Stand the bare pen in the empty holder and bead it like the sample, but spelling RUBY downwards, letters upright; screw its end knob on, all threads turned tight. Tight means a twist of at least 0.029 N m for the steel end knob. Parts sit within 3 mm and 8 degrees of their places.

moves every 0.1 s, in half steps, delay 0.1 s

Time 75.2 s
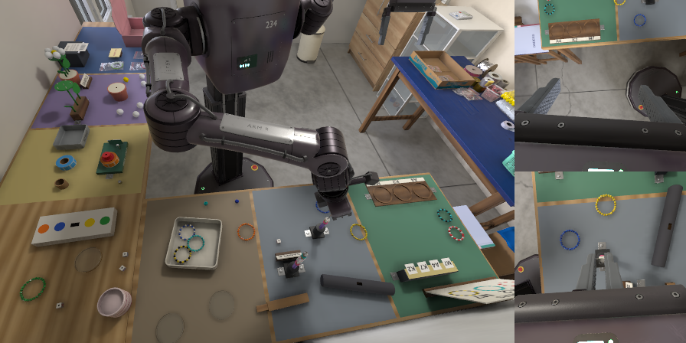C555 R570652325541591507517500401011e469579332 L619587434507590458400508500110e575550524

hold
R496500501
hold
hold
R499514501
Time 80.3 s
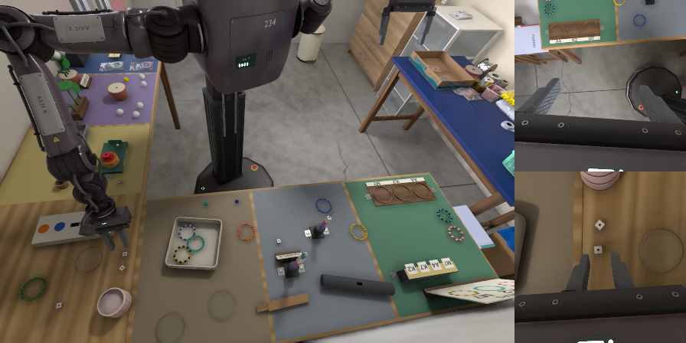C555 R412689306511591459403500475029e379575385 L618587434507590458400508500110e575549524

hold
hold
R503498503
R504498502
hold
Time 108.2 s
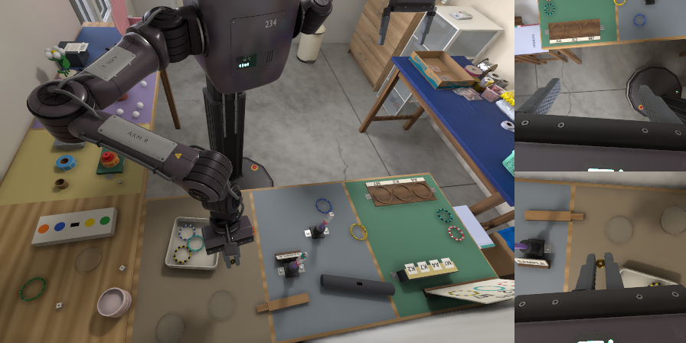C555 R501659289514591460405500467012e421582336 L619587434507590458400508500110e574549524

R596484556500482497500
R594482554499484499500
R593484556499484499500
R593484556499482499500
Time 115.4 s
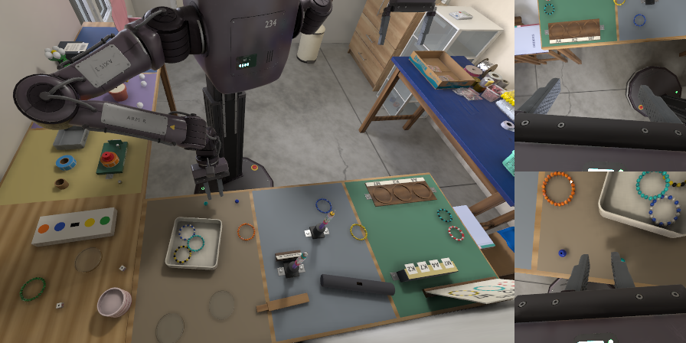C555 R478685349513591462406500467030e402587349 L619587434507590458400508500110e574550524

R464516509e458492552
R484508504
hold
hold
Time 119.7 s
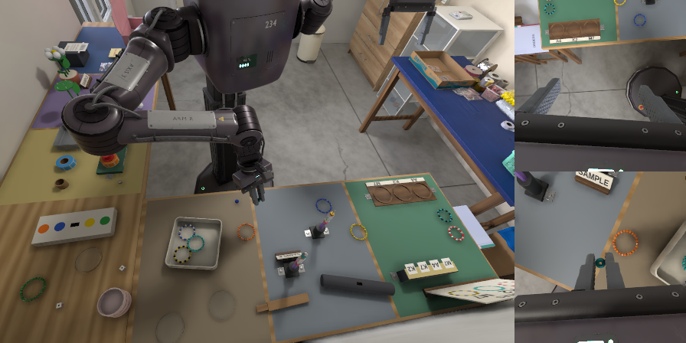C555 R516667337523592469420500440014e435585332 L619587434507590458400508500110e574550524

R595456488499480499500
R594456486500480497500
R594460486500480497500
R593464485499480499500
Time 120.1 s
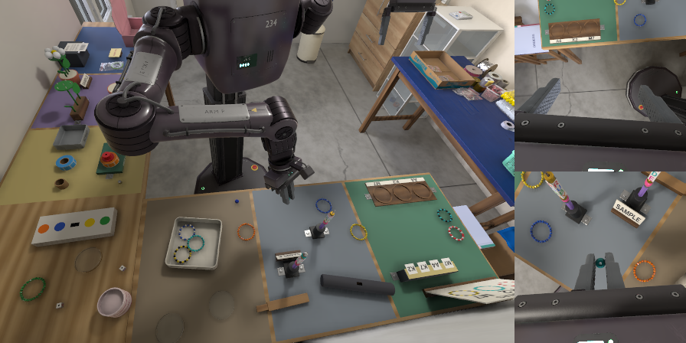C555 R540656333529592473432500427014e451580330 L619587434507590458400508500110e574550524

R586470480497482497500
R573478481497486497500
R551488485
R534494487
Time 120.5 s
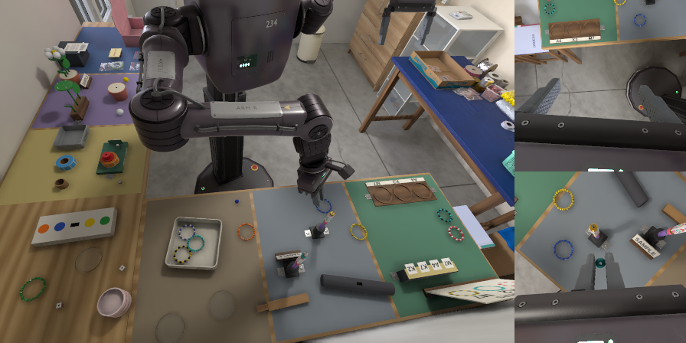C555 R560650330533592477443500418014e465578331 L619587434507590458400508500110e574550524

R514496492
R501498499500498500500
hold
hold
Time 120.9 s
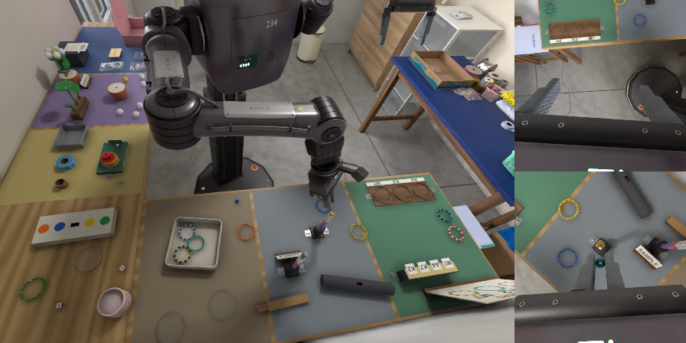C555 R565650328533591477443500418014e469578332 L619587434507590458400508500110e574550524

hold
hold
hold
R494498500
hold
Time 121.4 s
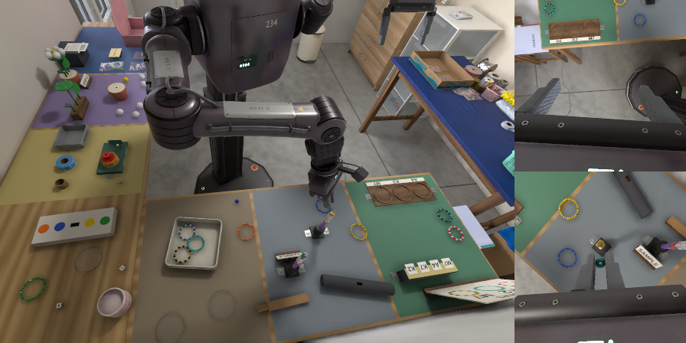C555 R565650328533591477444500417014e469578332 L619587434507590458400508500110e574550524

hold
hold
hold
R506500495
R516500488
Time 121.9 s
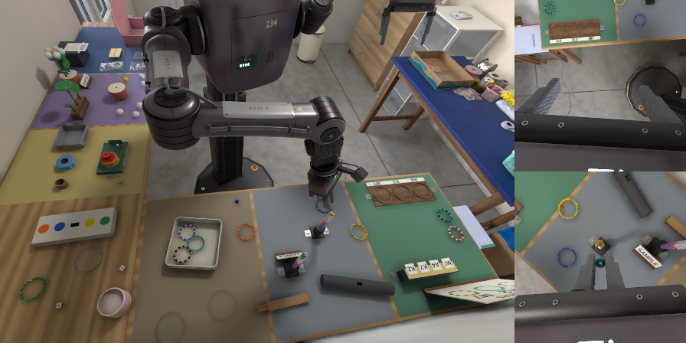C555 R565650327533591477444500417014e469578332 L619587434507590458400508500110e574550524

R520502487
R520502487
R513500491
R506498495
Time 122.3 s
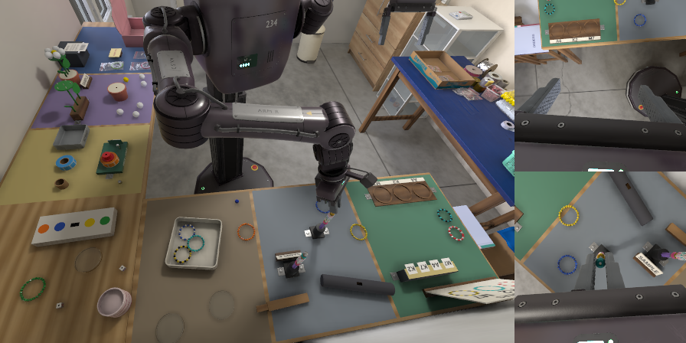C555 R570650324533592477444500417014e473578333 L619587434507590458400508500110e574550524

R500500497
R497502500
R497504500
R497506500
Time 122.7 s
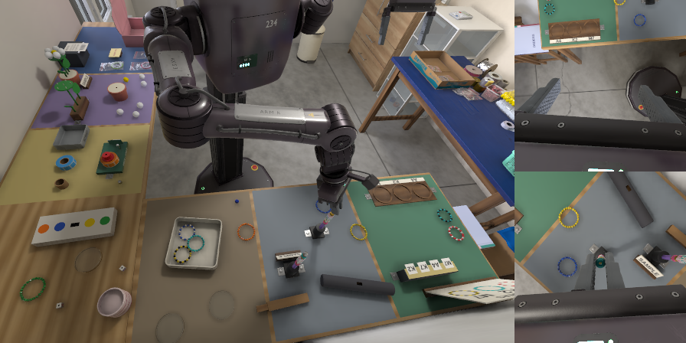C555 R570651324533591477444500417014e474578333 L619587434507590458400508500110e574550524

R499506501
R497504503
hold
hold
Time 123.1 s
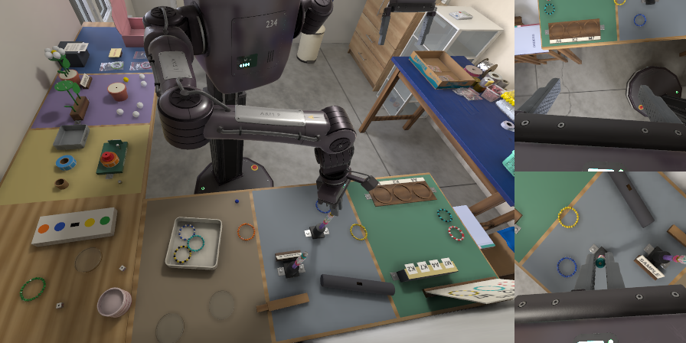C555 R570652324533591477444500417014e474579333 L619587434507590458400508500110e574550524

hold
R497512500
R497522500501500499513
R497516500
hold
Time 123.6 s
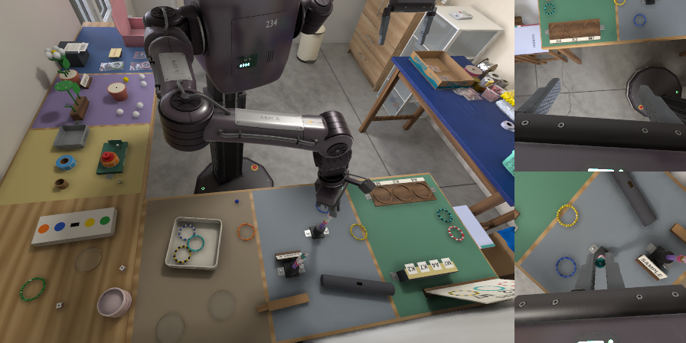C555 R570655324533592478444500417014e474580333 L619587434507590458400508500110e574550524

hold
hold
hold
hold
hold
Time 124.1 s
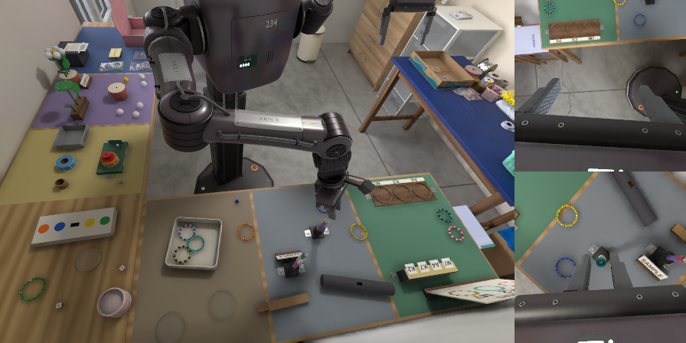C555 R570655323534591478444500417027e474580333 L619587434507590458400508500110e574550524

R478496515
R455492528
R428492531e443490485
R404496529500500503500e427492483
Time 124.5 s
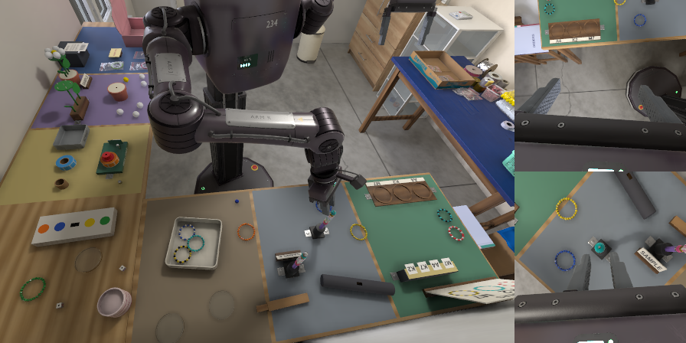C555 R564654327534591477444500417027e470580332 L619587434507590458400508500110e574550524

R390504520503500506500e417500490
R386512513504498507500
R385516506504498507500
R385516503504498507500
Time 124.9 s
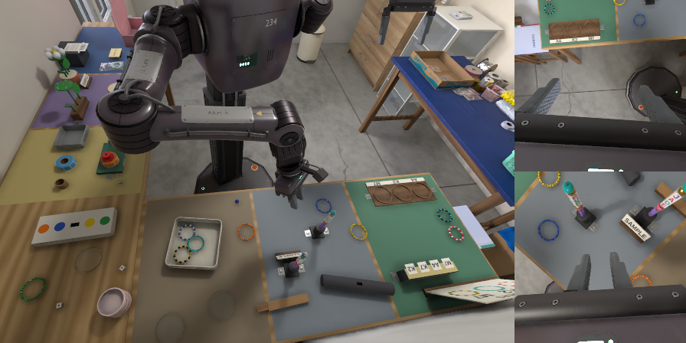C555 R540656331530593479444499417027e451579330 L619587434507590458400508500110e574549524

R387516504504498507500
R387518504504498507500
R387518504504498507500
R385518506507498507500
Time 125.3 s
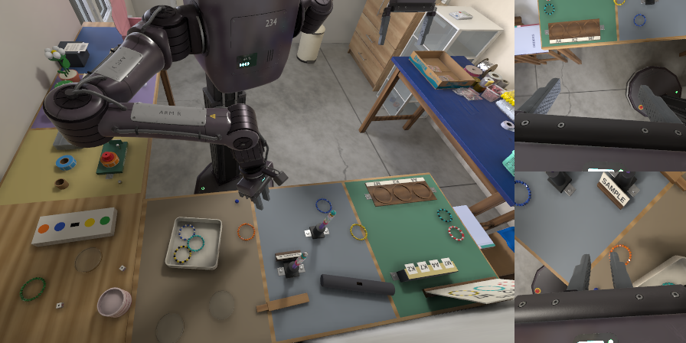C555 R515660331526595482445499416027e428581333 L619587434507590458400508500110e574549524

R387518507505498509500
R387518507504498507500
R389520510504498507500
R389520513504498507503
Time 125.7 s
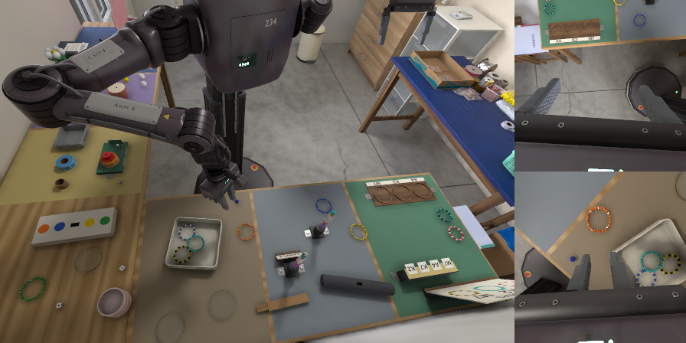C555 R490664333521597486447499415027e406581345 L619587434507590458400508500110e574549524

R389518516504498507500
R389518516504498507500
R390520520504498507500
R390520523504498507500e447494596
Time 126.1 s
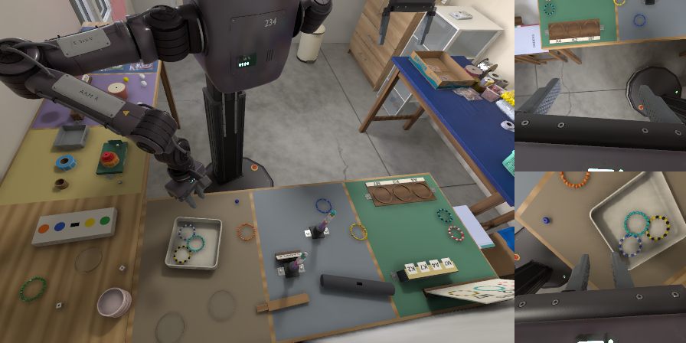C555 R466668336516598489448499414030e389580363 L619587434507590458400508500110e575549524

R390520526504498507500e455496599
R393518529504496507500e465490595
R394518533504496507500e476486588
R394520536504498507500e484482586
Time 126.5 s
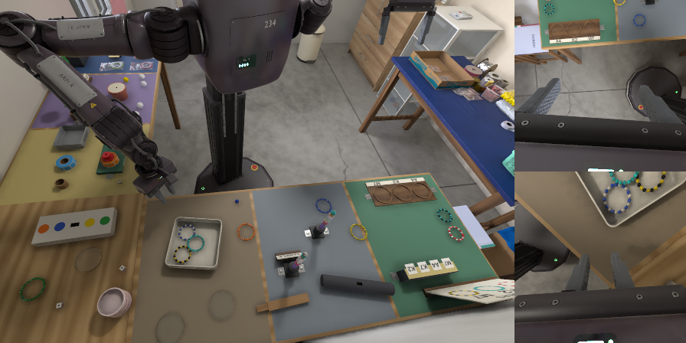C555 R441673342511599492450499413030e379578385 L619587434507590458400508500110e575550524

R395522540504498507500e490482586
R397520542504498507500e496480581
R399520547505498506500e502478569
R400522552504498507500e506478562
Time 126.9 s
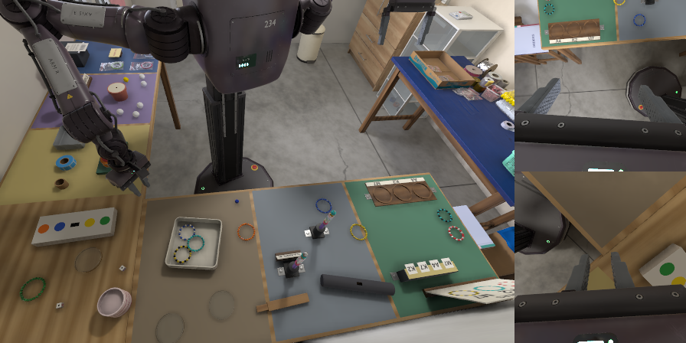C555 R418678350506600496452499412030e376574404 L619587434507590458400508500110e575550524

R403524555504498507500e508476558
R407526556504498507500e510480546
R419528554503498506500e509482536
R432530547503500503500e506478519
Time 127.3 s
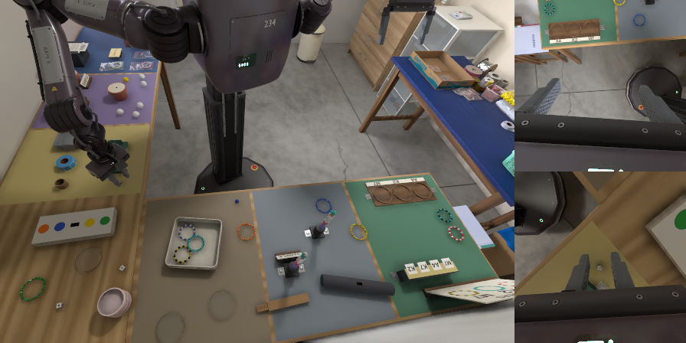C555 R397684362501600499453500412030e378569417 L618587434507590458400508500110e575550524

R451526532501500501500e503476494
R468522519
R486512508
R497504503
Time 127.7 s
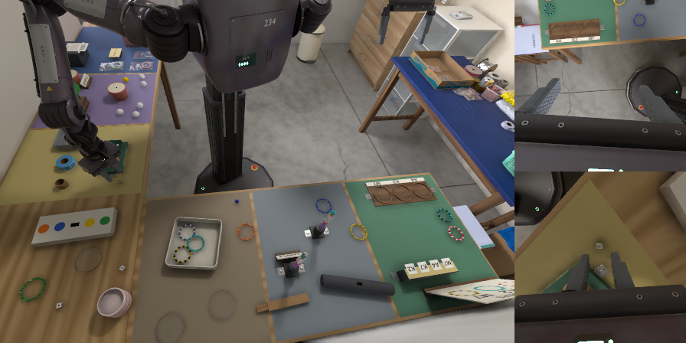C555 R387689369500600500453500412030e379565418 L618587434507590458400508500110e575549524

hold
hold
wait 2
R503500500
R504500499
